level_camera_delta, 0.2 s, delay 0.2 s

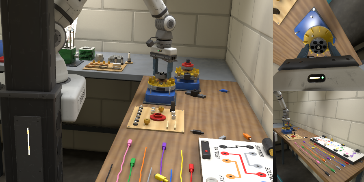R 128 371 1534, 0 100 0, -74 0 68, 66. Base. Camera 473, 1 28 96, 100 -4 0

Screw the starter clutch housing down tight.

R500502500500434500500 B500500500
